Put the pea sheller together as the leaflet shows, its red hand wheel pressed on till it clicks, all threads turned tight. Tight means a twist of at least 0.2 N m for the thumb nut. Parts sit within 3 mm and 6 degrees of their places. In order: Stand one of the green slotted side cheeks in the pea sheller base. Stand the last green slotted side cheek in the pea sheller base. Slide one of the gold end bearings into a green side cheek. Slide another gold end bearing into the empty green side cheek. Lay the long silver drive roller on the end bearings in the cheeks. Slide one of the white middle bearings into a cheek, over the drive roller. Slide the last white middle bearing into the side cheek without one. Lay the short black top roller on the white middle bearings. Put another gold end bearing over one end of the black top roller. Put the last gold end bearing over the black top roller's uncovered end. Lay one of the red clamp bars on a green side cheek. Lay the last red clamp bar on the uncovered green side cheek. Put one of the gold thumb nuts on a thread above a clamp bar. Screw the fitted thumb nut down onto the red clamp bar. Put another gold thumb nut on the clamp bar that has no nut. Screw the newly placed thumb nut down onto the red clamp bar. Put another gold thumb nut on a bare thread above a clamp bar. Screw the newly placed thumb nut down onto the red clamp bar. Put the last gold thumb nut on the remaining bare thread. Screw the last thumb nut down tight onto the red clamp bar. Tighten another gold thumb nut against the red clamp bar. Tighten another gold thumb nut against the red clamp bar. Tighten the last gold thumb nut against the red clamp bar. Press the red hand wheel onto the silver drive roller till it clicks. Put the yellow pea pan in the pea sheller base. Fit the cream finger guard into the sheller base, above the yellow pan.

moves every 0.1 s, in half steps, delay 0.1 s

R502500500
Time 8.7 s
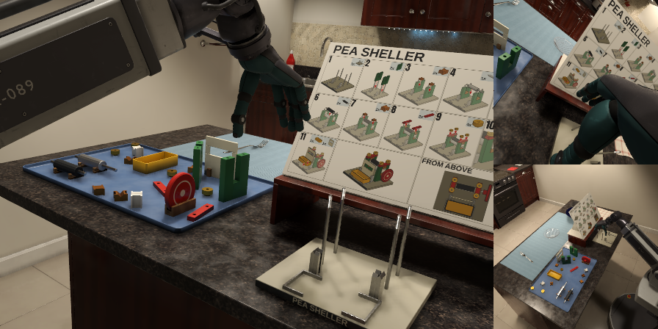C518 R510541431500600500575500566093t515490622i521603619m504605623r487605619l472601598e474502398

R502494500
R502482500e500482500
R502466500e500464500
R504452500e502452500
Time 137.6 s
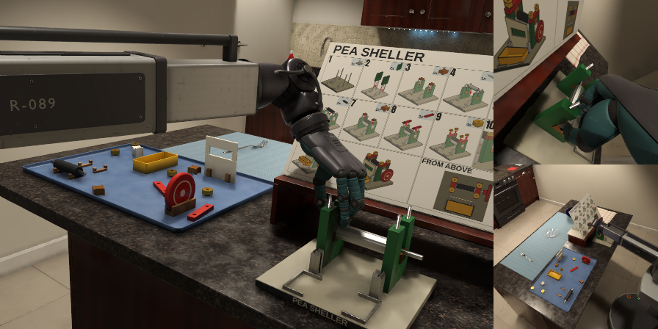C518 R543574421496599491578498438017t515530622i522562623m504563623r488575619l473582606e501525425

Rt501500500i500499500m500499500r500501500
Rt500499500i500501500m500501500
R502498500l500501500
Rt500500499i500501500m500501500r500501500l500502500
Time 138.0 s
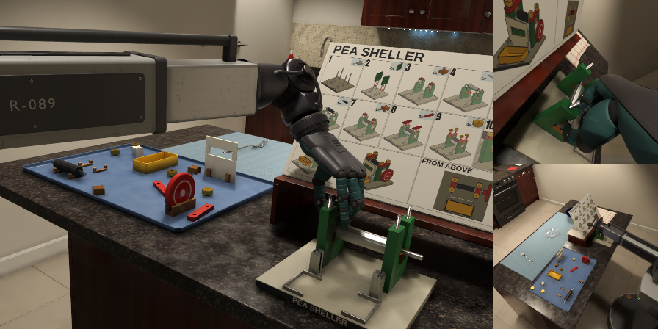C518 R542574421496599491578498438021t515528622i522563623m504564624r488577619l473582606e500525425

Rt500499500i500501500m500501500l500502499
Rt500496500i500505500m500505500r500505500l500505499
Rt500493500i500512500m500508499r500508500l500507498
Rt500495500i499508500r500506500l500505498
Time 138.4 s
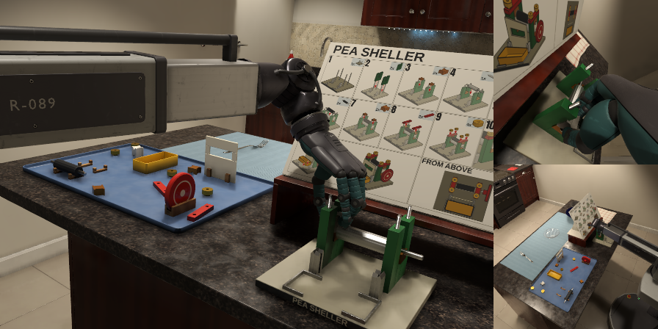C518 R542573421496599491578498438027t515526622i522567623m504567624r488580620l473586605e500525425

Rt500498500r500502500l500502499
R502496500
R502478500t500499500i500501500m500502500l500499501
R500454502l500498501
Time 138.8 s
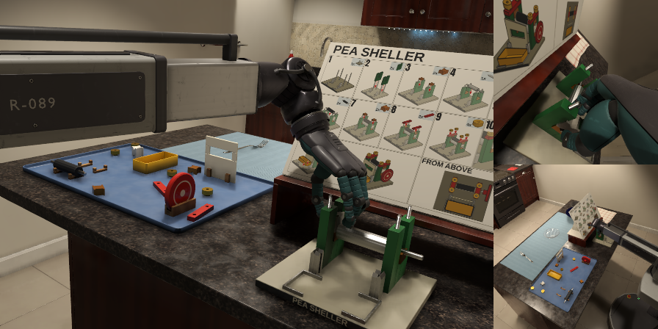C518 R542573421496599491578498438036t515522622i521573623m503573623r488584620l473589604e501524425

R495428508502494500500r499498500
R485416519502488498500
R467420543504480498500r500497500l500499500
R451436566506476498500r500497500l500498501
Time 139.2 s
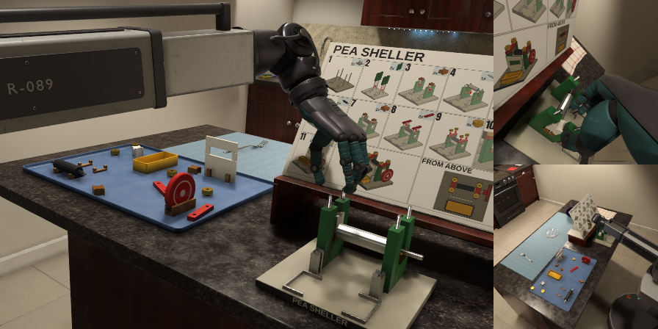C518 R540558424497600492582498443038t515521622i521574623m503575623r487582620l473587605e498513425

R438456581506474498500r500497500
R433472587506474498500r500497500l500498501
R431486590506476498500r500497500l500498501
R431494592506478498500r500497500l500497501
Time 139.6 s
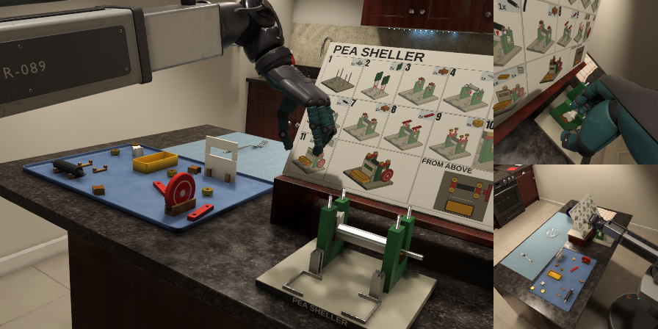C518 R527549441501600495591498459039t515521622i521574623m503575623r487578620l472585606e485505433

R431500592506478500500r500497500
R431504592506478500500l500497501
R431510592506478502500
R431512590506478502500l500497501
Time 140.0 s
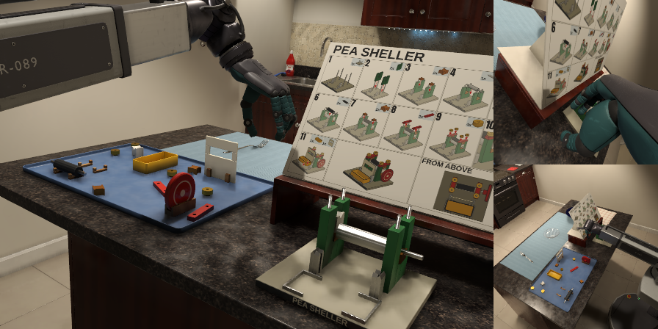C518 R512549460503600499596497473039t515521622i521574623m503575623r487575620l472581606e470504443

R431514590506478502500
R433516589506480500500l500497501
R433518589506480500500
R433518589506480502500l500498500
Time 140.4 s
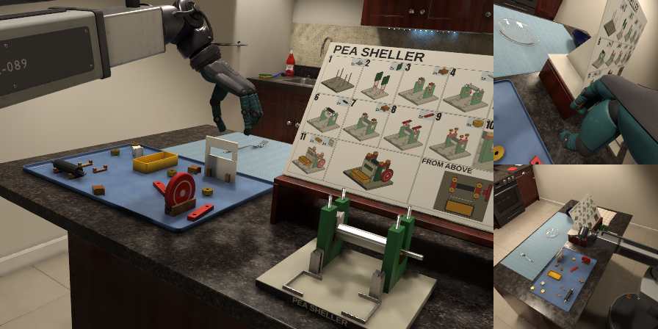C518 R497552479503600503599498488039t515521622i521574623m503575623r487575620l472578607e458506454

R433520589506480502500
R435522587506480502500
R435524587506480502500l500499500
R435524587506480502500l501498500
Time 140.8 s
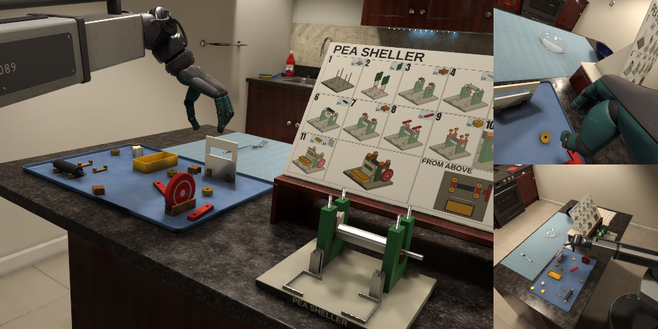C518 R483556498502600506600498502039t515521622i521574623m503575623r487575620l472577607e446510466

R435524587506480502500
R433526589506480504500
R435528587506480504500
R435528587506480502500
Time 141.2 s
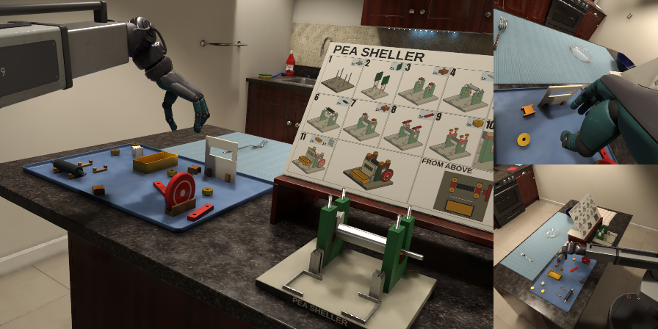C518 R468562517500600510599499517039t515521622i521574623m503575623r487575620l473575607e436514478

R437528587506478502500
R435530587506478504500
R435532587504478504500
R437532587504478504500
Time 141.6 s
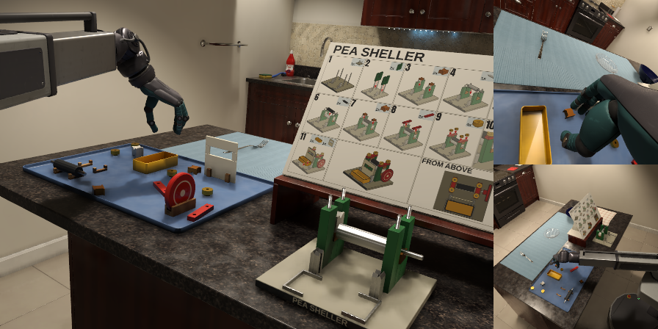C518 R454568535497599513595499531039t515521622i521574623m503575623r487575620l473575607e426520490

R437534587506478504500
R436536585506478504500
R438538583506476506500
R444538577506474506500
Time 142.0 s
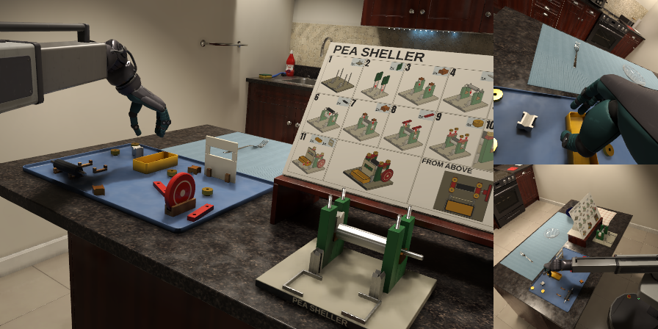C518 R440575553493599515589500546039t515521622i521574623m503575623r487575620l473575607e418526503

R458534559506474504500
R475526538506480504500
R491514517504488504500
hold
